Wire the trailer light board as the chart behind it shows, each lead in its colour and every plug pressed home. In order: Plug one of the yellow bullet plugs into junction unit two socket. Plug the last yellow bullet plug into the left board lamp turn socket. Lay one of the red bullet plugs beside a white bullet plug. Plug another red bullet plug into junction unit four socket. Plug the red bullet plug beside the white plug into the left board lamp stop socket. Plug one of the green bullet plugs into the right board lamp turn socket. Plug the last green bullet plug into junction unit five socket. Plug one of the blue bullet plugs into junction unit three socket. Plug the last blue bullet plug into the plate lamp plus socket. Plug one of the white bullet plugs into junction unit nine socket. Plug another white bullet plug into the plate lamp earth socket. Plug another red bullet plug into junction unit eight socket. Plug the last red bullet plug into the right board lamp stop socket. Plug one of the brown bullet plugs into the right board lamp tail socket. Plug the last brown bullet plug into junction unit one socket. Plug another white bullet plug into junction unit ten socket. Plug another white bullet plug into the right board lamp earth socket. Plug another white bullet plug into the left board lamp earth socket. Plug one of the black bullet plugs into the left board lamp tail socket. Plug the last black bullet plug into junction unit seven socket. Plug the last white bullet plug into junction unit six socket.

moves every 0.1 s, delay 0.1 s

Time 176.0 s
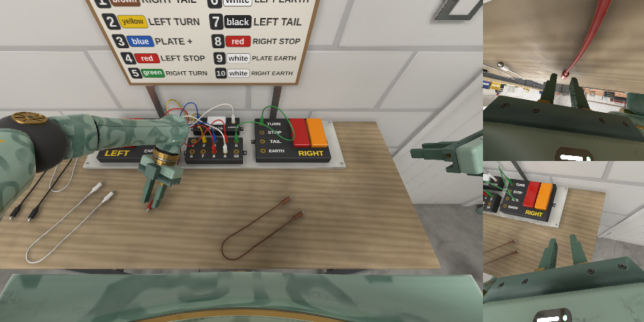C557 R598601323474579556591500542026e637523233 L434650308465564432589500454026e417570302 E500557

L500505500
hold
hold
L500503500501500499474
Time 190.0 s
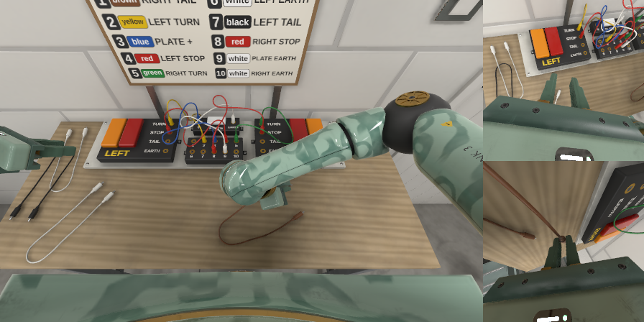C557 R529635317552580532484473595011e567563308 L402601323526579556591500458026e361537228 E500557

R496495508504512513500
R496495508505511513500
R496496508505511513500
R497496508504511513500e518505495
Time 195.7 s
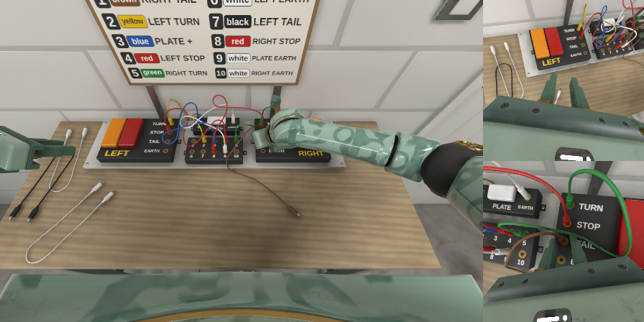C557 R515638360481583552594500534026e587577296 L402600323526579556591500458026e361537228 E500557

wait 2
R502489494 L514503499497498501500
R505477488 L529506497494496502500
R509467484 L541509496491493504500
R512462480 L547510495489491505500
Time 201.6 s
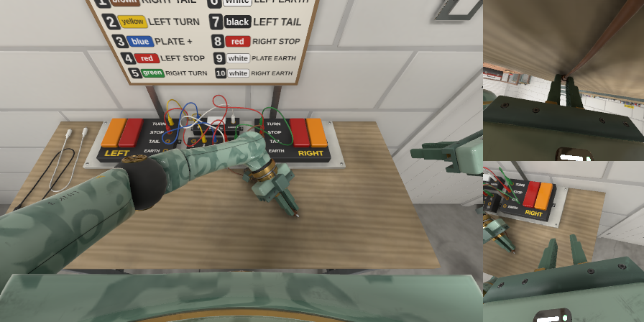C557 R599601323474579556591500542026e638531230 L537650303557560443571500571011e455585294 E500557

L500474501502501501500
L499461501507505501500
L497454501511508501500
L493456503513509502500e482467522
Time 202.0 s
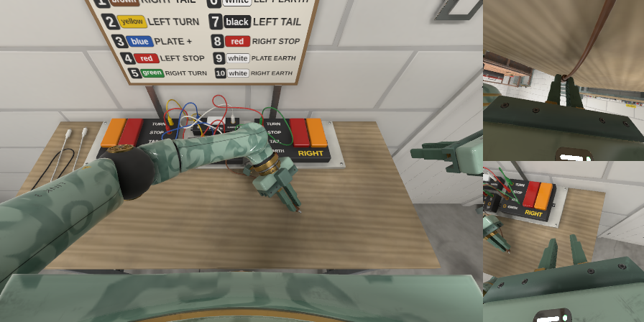C558 R598601323474579556591500542026e638531230 L537640303554563445573497569011e448581298 E500557

L488462506514509502500
L483468510514510502500
L479475512514510502500
L475481514514510502500
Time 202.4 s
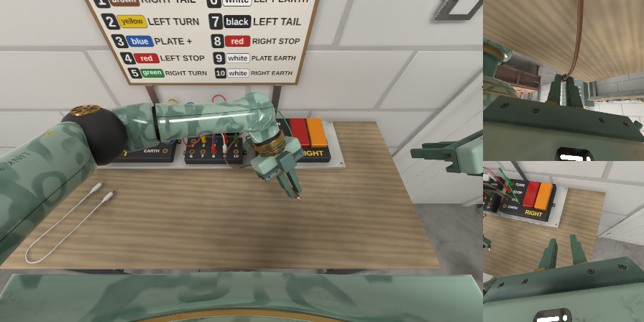C557 R598601323474579556591500542026e638531230 L531622307544577454583485554011e438564308 E500557

L473486516515510502500
L473492516515510502500
L472495516514510502500
L472497516514509502500
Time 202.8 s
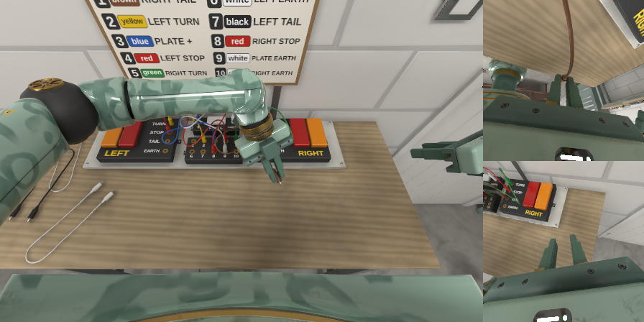C557 R598601323474579556591500542026e638531230 L519616314536587468590476537011e430557309 E500557

L473498516515509502500
L474498516515509502500
L473497516515510503500
L474497516514510503500
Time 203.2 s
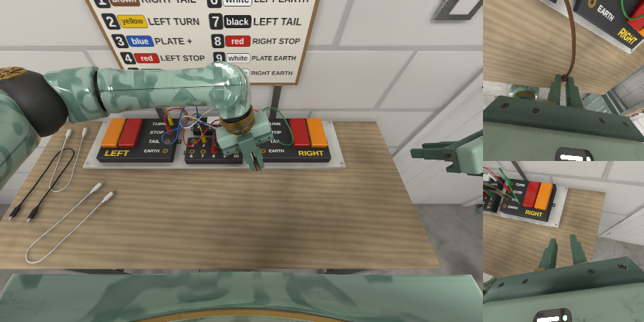C557 R598601323474579556591500542026e638531230 L507615321530594484595473517011e420553309 E500557

L474497516514509502500
L473497516515509502500
L473497517515509502500
L473497517515509502500
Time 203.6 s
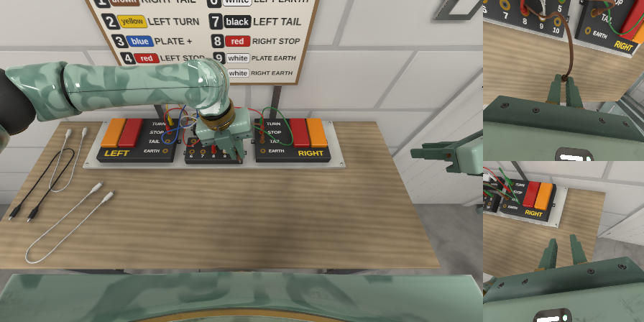C557 R598601323474579556591500542026e638531230 L495614329526597502597474497011e411551306 E500557

L473496517515510502500
L473496517515510503500
L472496518515509503500
L471496518514509502500
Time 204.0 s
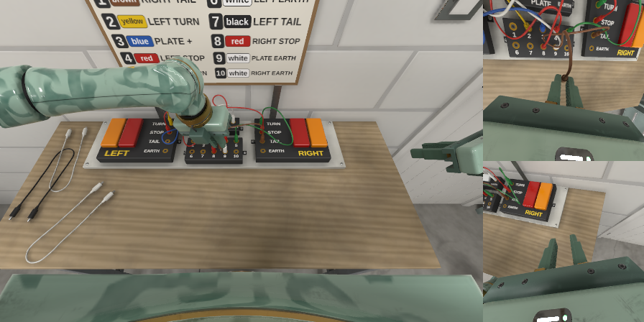C557 R598601323474579556591500542026e638531230 L485613336524595518596479479011e403551302 E500557

L469498519514509502500
L467501520515509502500
L467506522515509502500
L472518520514509502500
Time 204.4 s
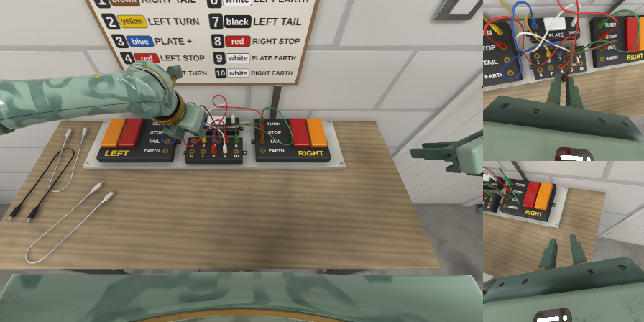C557 R598601323474579556591500542026e638531230 L470613346526589537591490460011e389553293 E500557

L477528519513508502500
L485533517509505501500
L493533514505502500500
L497528513
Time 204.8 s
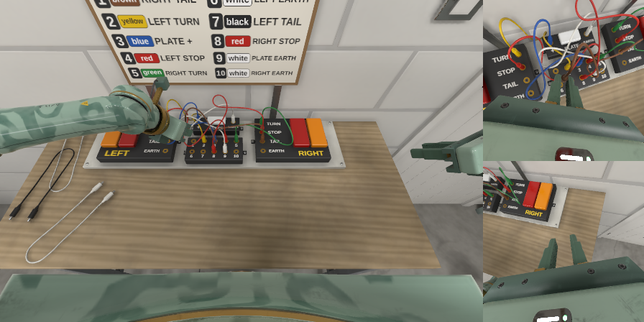C557 R599601323474579556591500542026e638531230 L461625354528583548587499450011e387561288 E500557

L500521512
L501514510
L501509507500500500500
L500505503
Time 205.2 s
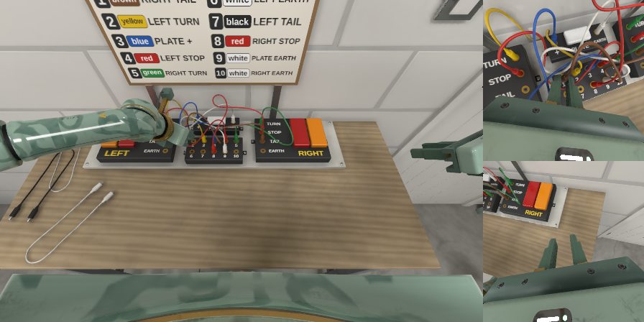C557 R598601323474579556591500542026e638531230 L461633358529582549587500450011e390564289 E500557

L500502501
hold
hold
L501501500
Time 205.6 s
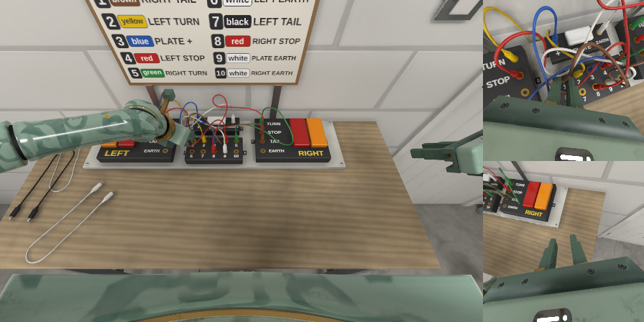C557 R598601323474579556591500542026e638531230 L461634359529582549587500450011e391565290 E500557

L501504501
L501505501
L500504500
L500505500
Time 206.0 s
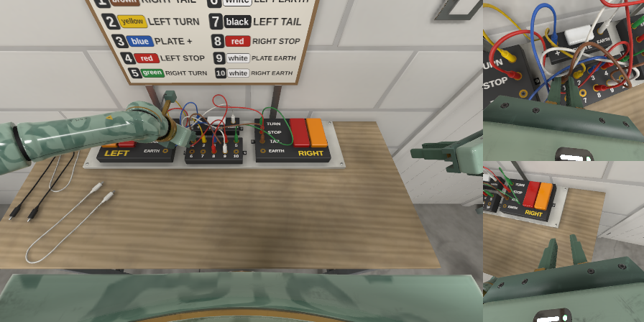C557 R598601323474579556591500542026e638531230 L461636360529582549587500450011e392566290 E500557

L500507499
L500510499
L499513499e504503501
L499515499
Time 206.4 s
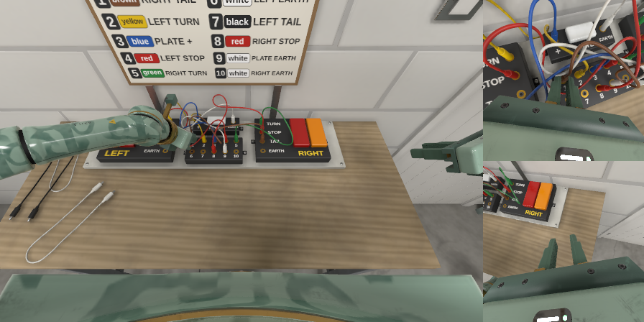C557 R598601323474579556591500542026e638531230 L461639360529582550587500450011e393567290 E500557

L499515500
L499515499
hold
hold
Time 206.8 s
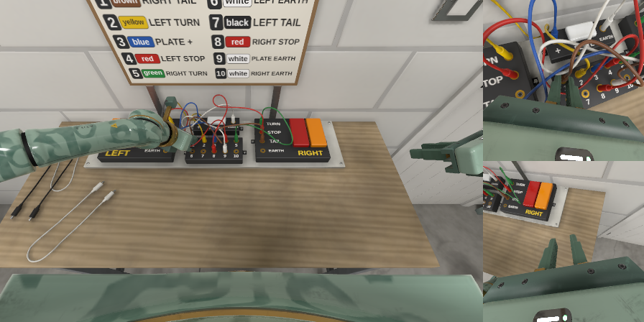C557 R598601323474579556591500542026e638531231 L461640361530580551587500450011e393568290 E500557

hold
L499517500
L499519500
hold
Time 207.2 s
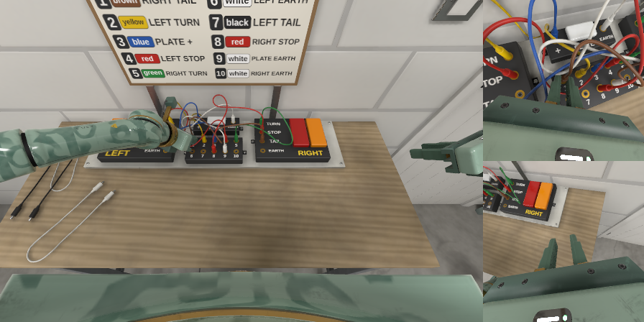C557 R598601324474579556591500542026e638531231 L461640361530580551587500450011e393568290 E500557

hold
hold
L499508499
L499501499
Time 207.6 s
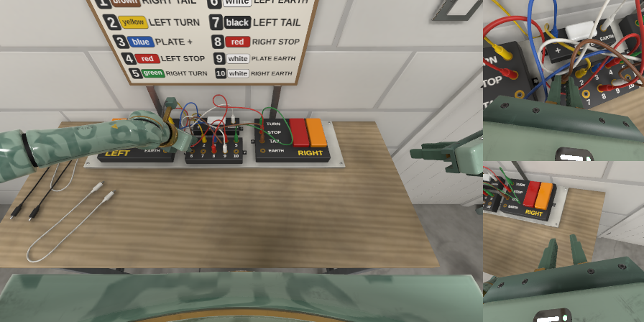C557 R598601323474579556591500542026e638531231 L461640360530581551587500450011e393568290 E500557

L500499499
hold
hold
hold
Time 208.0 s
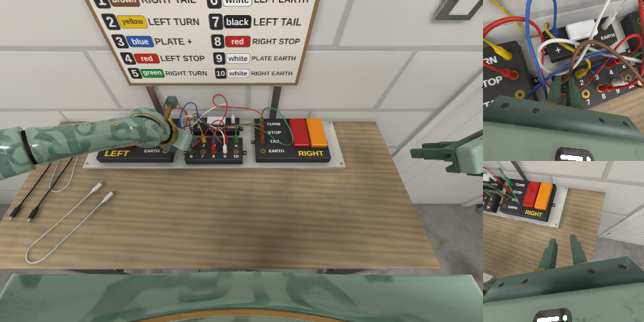C557 R599601323474579556591500542026e638531230 L461640360529582549587500450011e393567290 E500557

L500499499499500500515
hold
hold
hold
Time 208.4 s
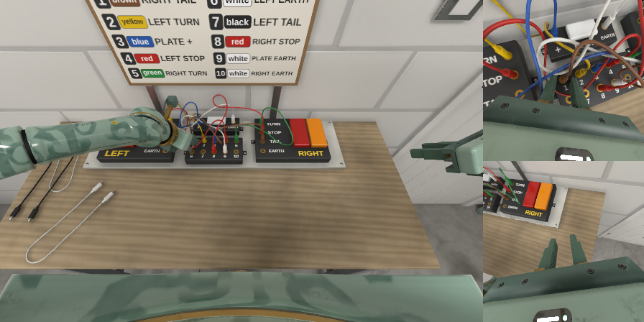C557 R598601323474579556591500542026e638531230 L461640360529583549587499450026e393567290 E500557

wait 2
L496488495
L493475489501501500500
L489467484502502502500
L487467482502505504500
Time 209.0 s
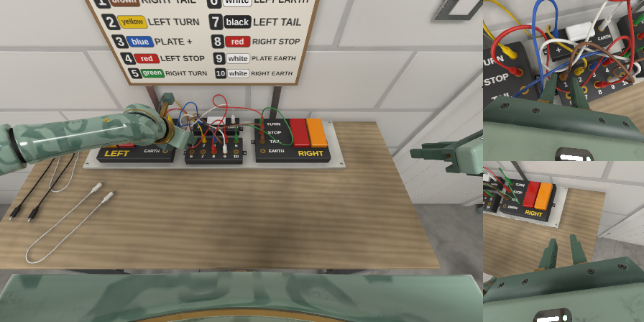C558 R598601323474579556591500542026e638531230 L460635357529582549586500450026e390564288 E500557

L486473484503509507500
L486481487505511510500
L485486489506513511500
L485489490506513511500
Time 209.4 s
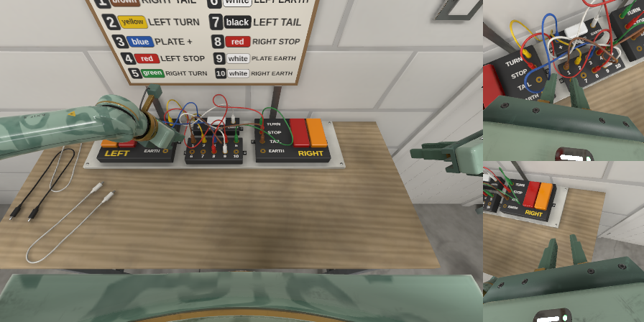C557 R598601323474579556591500542026e638531230 L453622350526582551577514438026e380556282 E500557

L485492491506513511500
L484494491507513512500
L485496492506512511500e491490491
L485497493506512511500e491491490
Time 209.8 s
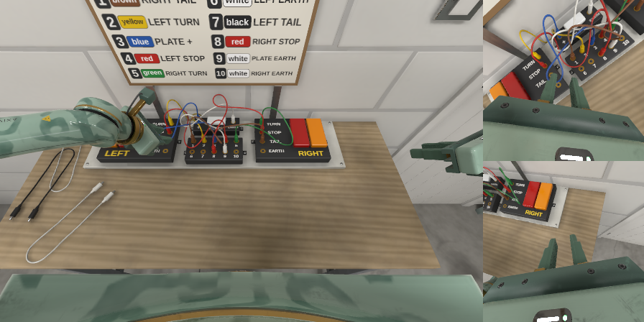C557 R598601323474579556591500542026e638531230 L446619346522581555560533427026e375552277 E500557

L485498494506513511500
L486499494506513511500
L486500494506513511500
L486501494506512511500
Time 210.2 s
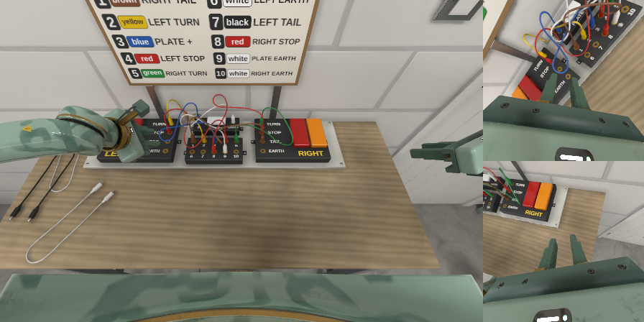C557 R599601323474579556591500542026e638531230 L439618343520579558537549421026e372550272 E500557

L486501494506512511500
L487502495506513511500
L487502495506513511500
L487502495507513511500
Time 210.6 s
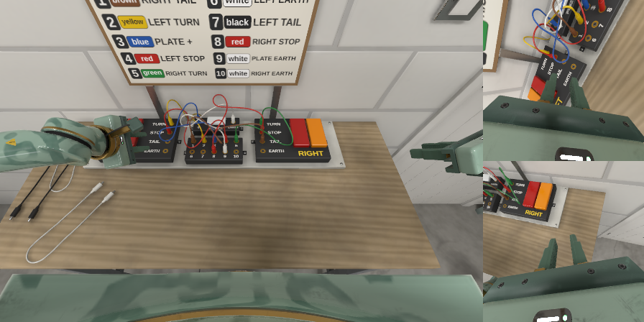C557 R598601323474579556591500542026e638531230 L433619341518576562512561421026e369549266 E500557

L487502495507513511500
L487502495506512511500
L488502496506512511500
L488503496506513511500
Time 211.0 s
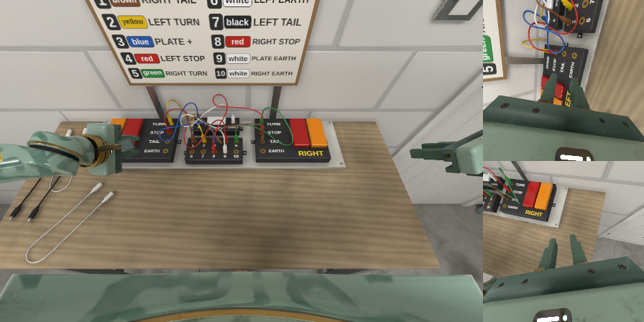C557 R598601323474579556591500542026e638531230 L428620339518573566486568428026e366548261 E500557

L487503496506512511500
L488502496506512511500
L488501495506513511500
L488502495506513511500
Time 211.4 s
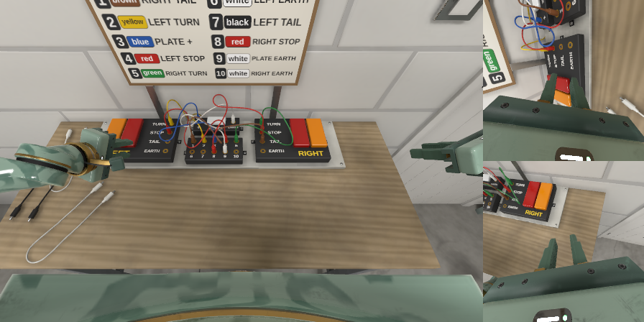C557 R599601323474579556591500542026e638531230 L423621337519570569464570438026e365547257 E500557

L488502495506513511500
L488502495506512511500
L488502495507512510500
L488502495507513511500
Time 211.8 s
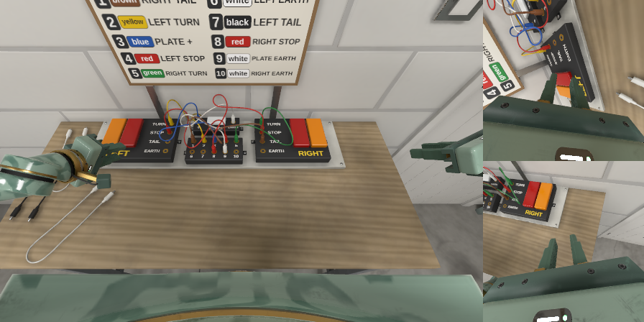C557 R599601323474579556591500542026e638531230 L417622335522566572439567457026e363545251 E500557

L488502495506513511500
L488502495506512511500
L488502495506512511500
L487502496506512511500
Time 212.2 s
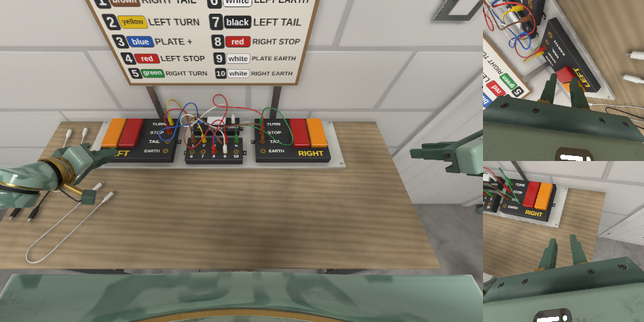C557 R599601323474579556591500542026e638531230 L413623333525563573424559475026e362544247 E500557

L487502496507513511500
L487502495507513511500
L487503494506513510500
L487503495506513511500
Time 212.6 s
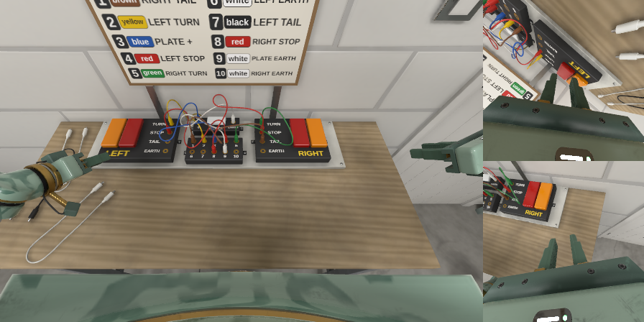C557 R599601323474579556591500542026e638531230 L407624331529560574412547496026e362543243 E500557

L487503495507512511500
L487504494507512510500
L487505494506513511500
L487506494506513511500
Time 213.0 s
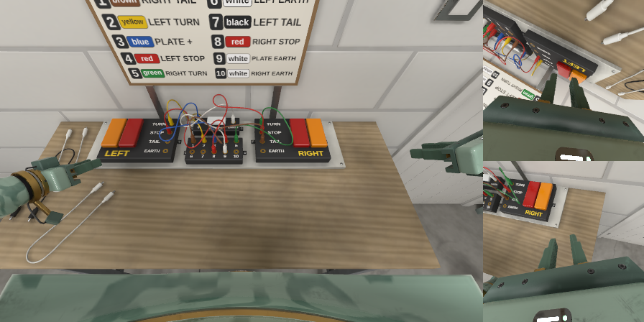C557 R598601323474579556591500542026e638531230 L401626328533558574407532517026e361543241 E500557

L486508493506513511500
L486511492506513511500
L487515493506513511500
L488517494506512510500
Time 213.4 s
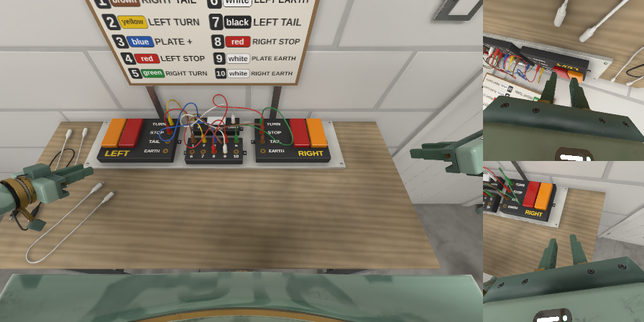C557 R598601323474579556591500542026e638531230 L393631325538557572409511540026e361543241 E500557

L491517495504509507500
L494516497502504504500
L497511498
L498504499
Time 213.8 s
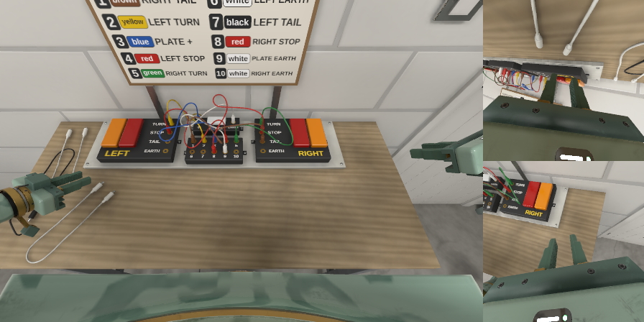C557 R599601323474579556591500542026e638531230 L390639323541557571413500550026e362547244 E500557

L500501500500500500500
hold
L500500500
hold
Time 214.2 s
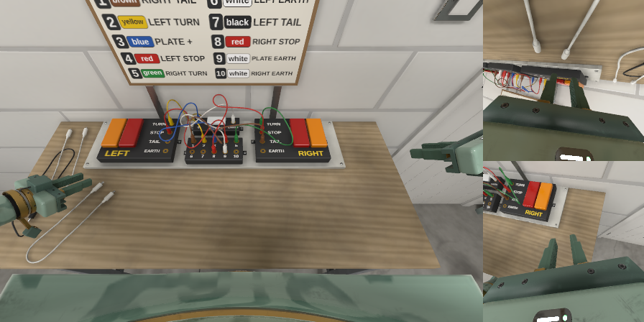C557 R599601323474579556591500542026e638531230 L390639323541557571413500550026e362547244 E500557

hold
B500505500
B499516500
B498527500
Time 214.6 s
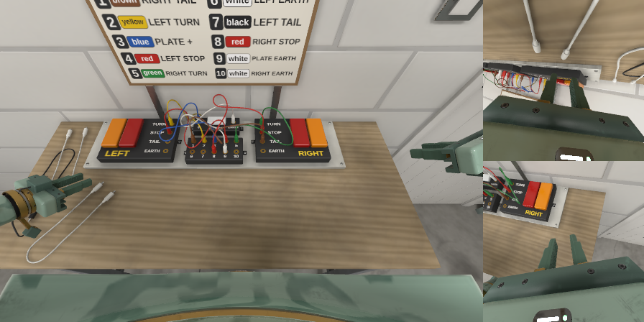C557 R598601323474579556591500542026e637531230 L389639323541557571413500550026e361547244 E500557

B497534500
B497536500
B497533500
B498525500
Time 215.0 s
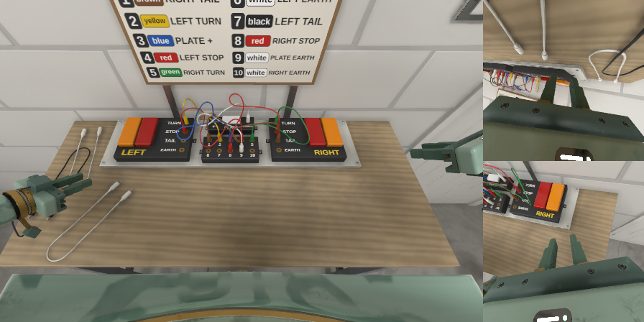C557 R599601323474579556591500542026e639531230 L390640323541557571413500550026e363547244 E500557

B499515500
hold
hold
hold
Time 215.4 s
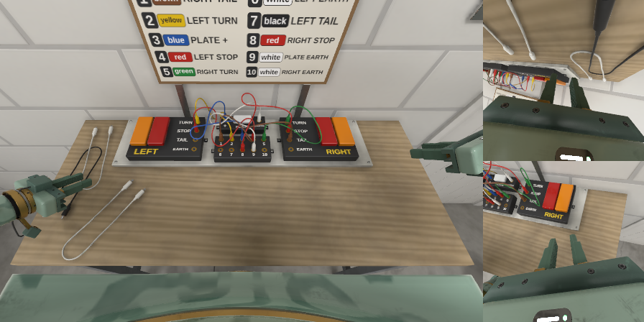C557 R599601323475579556591500542026e639531230 L390639323541557571413500550026e363547244 E500557

hold
hold
hold
hold
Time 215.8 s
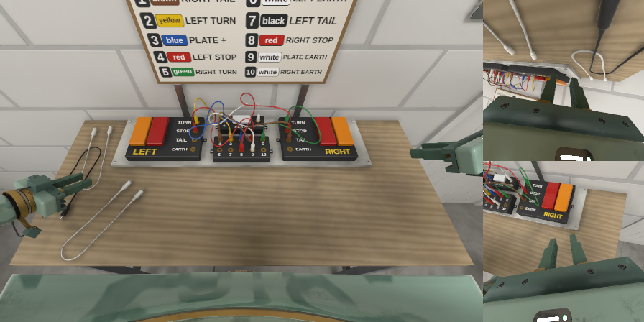C557 R599601323474579556591500542026e638531230 L390639323541557571413500550026e362547244 E500557

hold
hold
hold
L509495500500501500500
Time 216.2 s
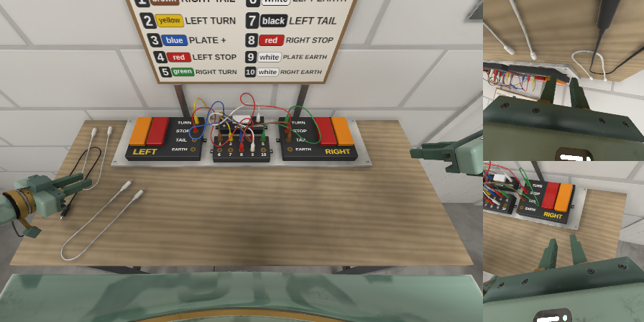C557 R599601323474579556591500542026e638531230 L390639323541557571413500550026e362547244 E500557

L519489501499502501500
L530484502499503501500
L538484501498504501500
L536495501498504501500
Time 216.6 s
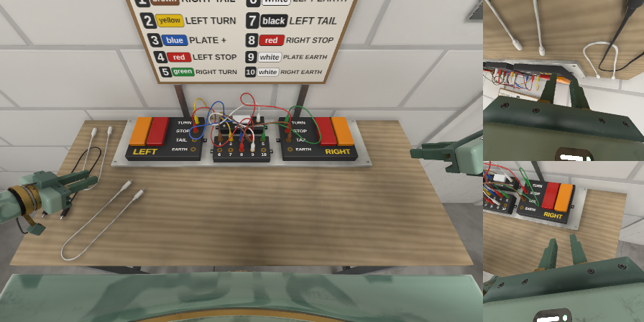C557 R599601323474579556591500542026e638531230 L400634324543559569415500553026e362545243 E500557

L530508502499503501500
L519514501499502501500
L507514500
L501509499
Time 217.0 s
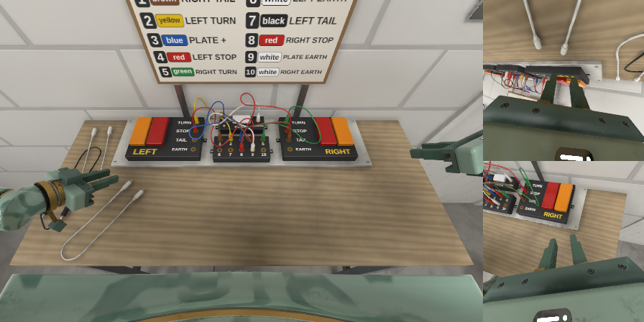C558 R598601323474579556591500542026e638531230 L411637324545561566417500556026e363549246 E500557

L500503499
hold
L500500500
hold
